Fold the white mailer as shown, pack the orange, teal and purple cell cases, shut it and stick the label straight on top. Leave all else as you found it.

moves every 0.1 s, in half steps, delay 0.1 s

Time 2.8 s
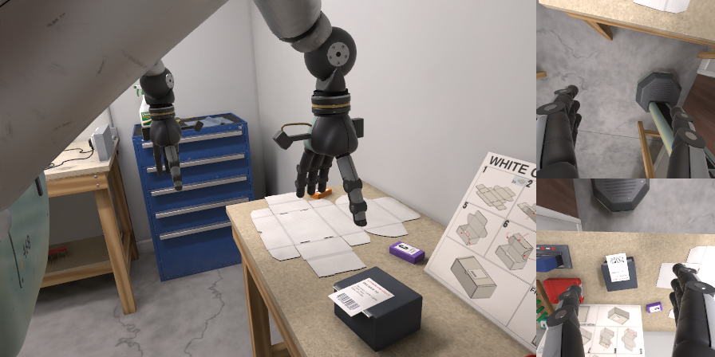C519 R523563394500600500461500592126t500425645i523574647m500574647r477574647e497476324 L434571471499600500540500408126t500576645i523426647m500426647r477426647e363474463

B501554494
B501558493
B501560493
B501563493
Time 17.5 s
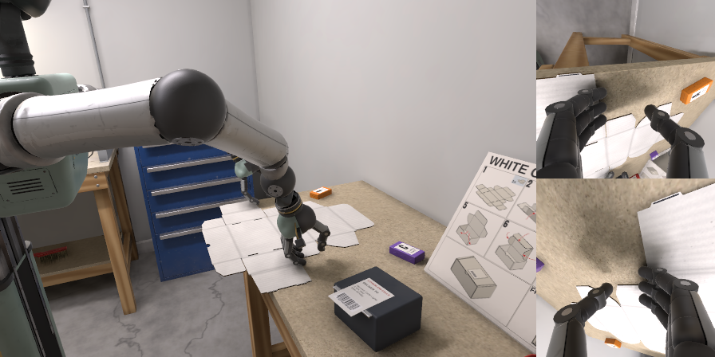C519 R519621449529592527405531496036t500472645i523527646m500526646r477526646e474517369 L488620547544589487588461528054t500537645i523465647m500465647r477465647e390535585

R495502499 L495506496500498500500t500498500i500495501m500502500r500502500
R485476502500498500500 L505498481498486504500t500495500i500503500m500505500r500505500
R471452506498498501500e496468500 L514488464496474509500t500501500i500498500m500499500r500499500
R443460513494496501500i500499500e498464513 L522478455494466510500m500498500r500498500
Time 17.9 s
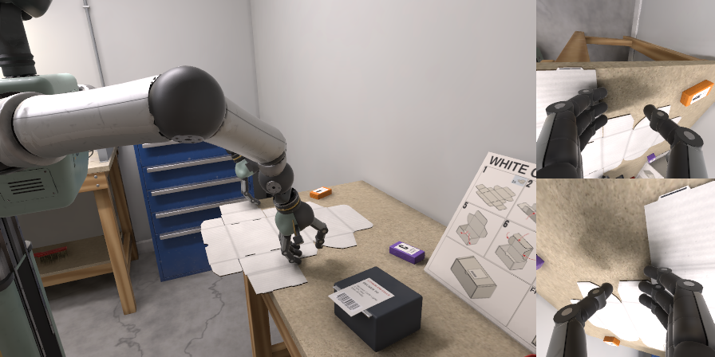C519 R516616449528592526405531495036t500472645i523538648m500526646r477526646e473513368 L489620544542590490586464537050t500535645i523466647m500467647r477467647e395535583

R411484518488492503500i500491499 L523476452494468510500i500498500
R396498520486490504500i500489498 L517486442502486515500e576486451
R395498522488492503500 L510496427505504520500e585482439
R394502521488492503500 L510502418507512524500i500501500
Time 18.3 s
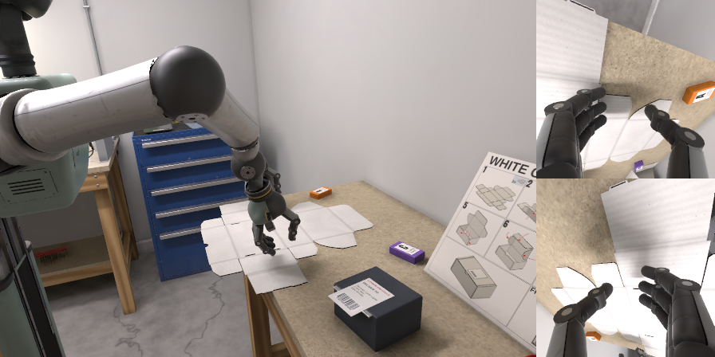C519 R496614454525595520405528486036t500472645i523528647m500526646r477526646e474509375 L493617531532594494584474547055t500537645i523464647m500465647r477465647e409532573

R395502518486490504500 L509506416507512524500
R393502519487490505500i500499500 L508504414509514523500e580486411
R396500520488492503500 L506506415509514523500e577474402
R397502521488492503500e502488590 L506506415507512524500e572464393
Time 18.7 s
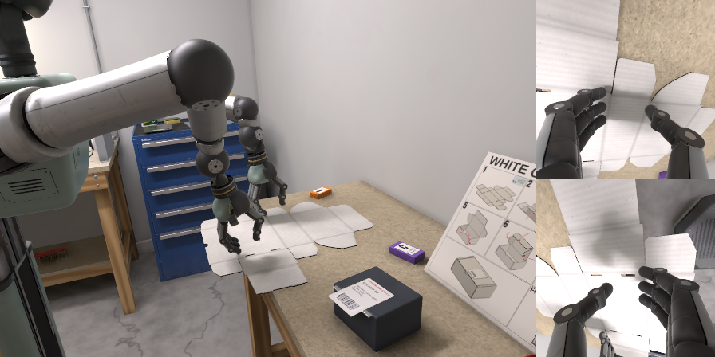C519 R473615458522597512406525477036t500472645i523527646m500526646r477526646e475507389 L495619513515599497592487537055t500537645i523465647m500465647r477465647e427529555

R397504521488490503500 L506506423506512522500e561464387
R404520522492494498500 L504514444505510516500e543478407
R413542521497498495500 L500526465503506510500e527496435
R445552521502498487500 L501530486e514502464
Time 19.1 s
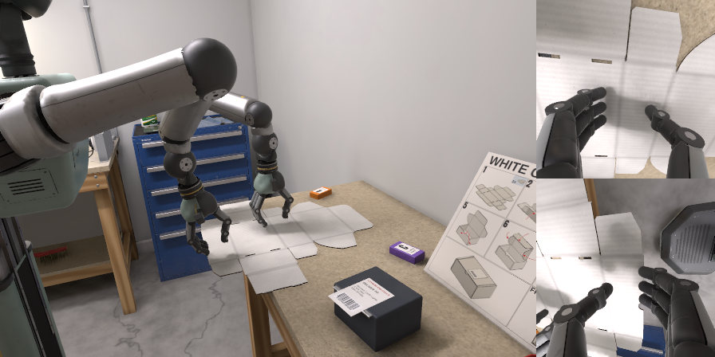C519 R453619462523597508407524471036t500472645i523527646m500526646r477526646e474508411 L496622500502600501595498530055t500537645i523465647m500465647r477465647e436524536

R482554517504500479500 L500532496e508510482
R514534515504500484500 L498524501
R536512514503500494500
R547504512502500496500 Li500499501
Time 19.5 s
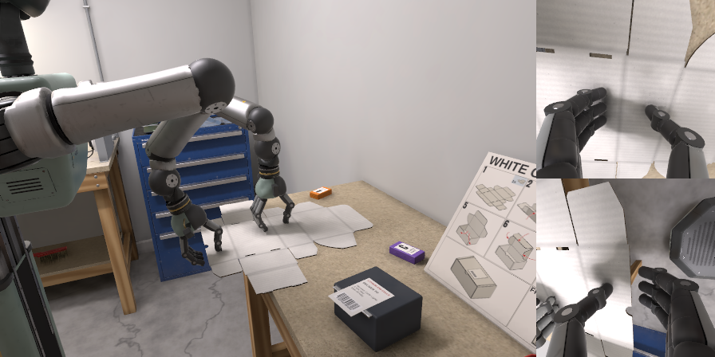C519 R454627466533594510411535472036t500473645i523527646m500526646r477526646e473514420 L496624499501600500595500530054t500537645i523465646m500465646r477465646e437523533

R546496510t500499500
R534468510503500494500 Lm500498501
R521440508504500491500t500499501i500499500m500499500r500499500 L495522499m500496502r500496502
R518430508t500499501i500498500m500498500r500497500 Li500497502r500495502
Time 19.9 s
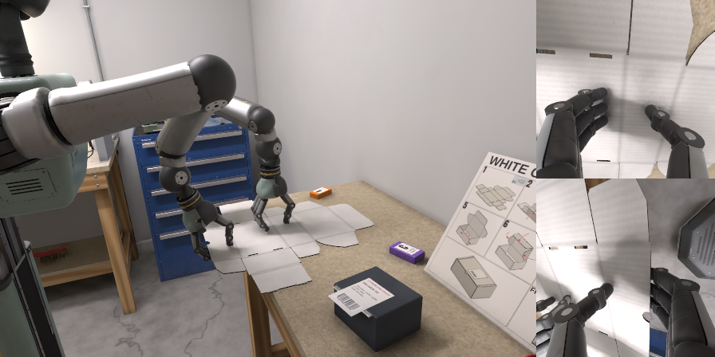C519 R460621468538592512412540472038t500473645i523529647m500529647r477529647e473510417 L497624500500600500595500530053t500537645i523466646m500467646r477467646e437523533

R532434511501500497500t500499500i500497500m500497500 Lm500496502
R549442516m500496499r500496499 Li500496502m500495502r500494502
R560456518i500495499m500495499r500495499e499468466 Lm500494502
R566482522m500494499r500494499 Li500495502r500493502
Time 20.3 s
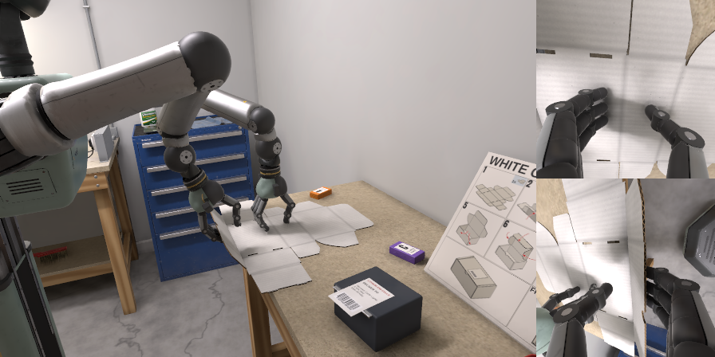C519 R469610471539591512413541472039t500472645i523529647m500529647r477529647e473502411 L497624500500600500595500530053t500537645i523466646m500467646r477467646e437523533

R569506522i500495499 Lm500494502r500493502
R560526518i500495499r500495499 Li500495502m500494502r500492502
R545538513m500497500r500497500 Lm500493502
R525528506 Li500495501m500493501r500492501
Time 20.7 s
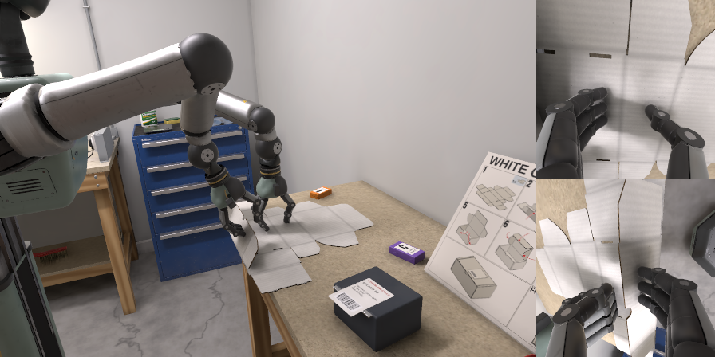C519 R481614474538592512413540472034t500472645i523524646m500524646r477524646e474506409 L497624500500600500595500530054t500537645i523465647m500466647r477466647e437523533

Ri500500501m500500501 Li500495501m500493501r500491501
R507508500i500501501m500501501r500501501
Ri500502501r500502501 Li500494501m500492501
Rm500502501r500503501 Lr500490501
R502504499i500503501m500503501 Li500494501m500492501
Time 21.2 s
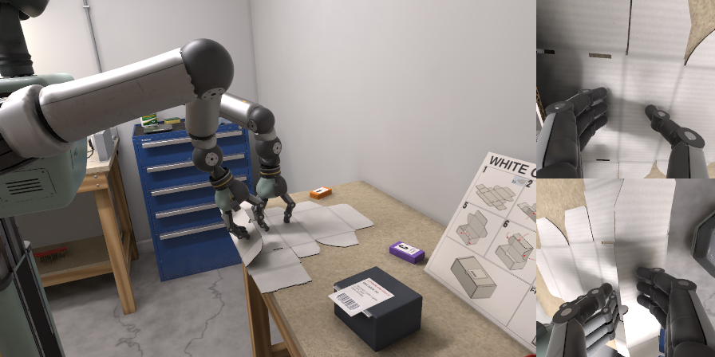C519 R482614475538592512413540472034t500472645i523524646m500524646r477523646e474506409 L497624500501600500595499530054t500537645i523465647m500466647r477466647e437523533

R477484493i500503501r500504501 Lm500492501r500490501
R448464482i500504501m500503501e490468503 Li500494501m500492501r500490501
R423466476i500502500m500503501r500503501e488466514
R419474473r500501500 L487518498r500491501
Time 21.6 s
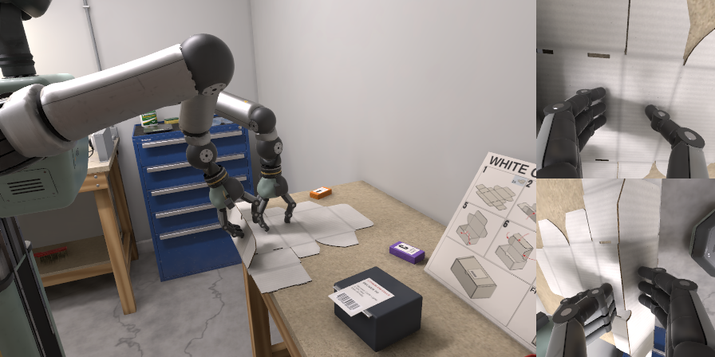C519 R475609472539591513413541473037t500472645i523527647m500527647r477527647e473501410 L497624500500600500595500530056t500537645i523464646m500464646r477464646e437523533

R457452481501500497500i500499500m500500499r500499500 L487490505499500498500
R502428483501500495500m500499499 L485460518494500501500
R529436467500500493500r500499500 L487452540483498503500i500501500m500499500r500501500
R536466442501500495500 L481470562473494509500i500504500m500505500r500506500
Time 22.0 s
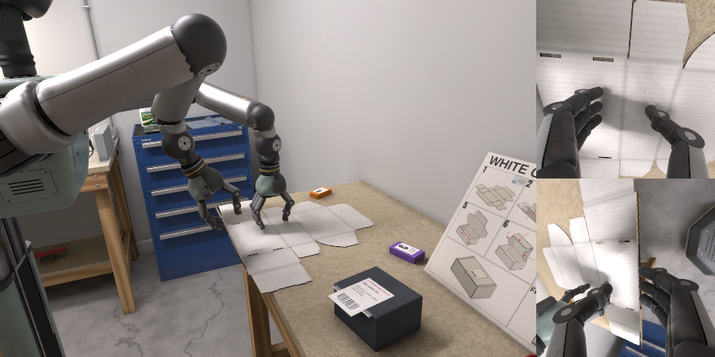C519 R469598468541590514414544473037t500472645i523526647m500527646r477527647e471493404 L496619502499600496595502530061t500537645i523460647m500458647r477456647e434520540

R541490427501500495500e504498405 L479486575469494514500i500504499m500506499r500507499
R546500417501500495500e501508395 L481490578467494515500i500503499r500505499
R545504415e497516388 L481490574466494513500
R544504414502500496500 L478490578467494515500r500502500
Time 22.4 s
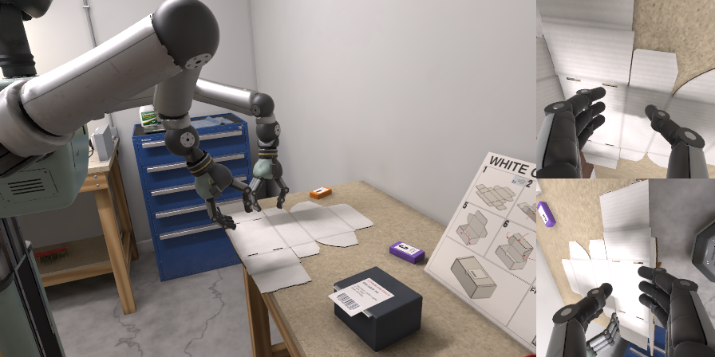C519 R478596452544588514416547473037t500472645i523526647m500527646r477526647e471494382 L491615518490596473593519532056t500537645i523464647m500464647r477463646e428522553

R542508417501500495500 L477492579467494515500e501506497
R537518425501500495500 L478494573469494514500e515510477
R527538447 L481498571469494511500e523528461
R515562470e504574460 L484508560471494510500e526546457
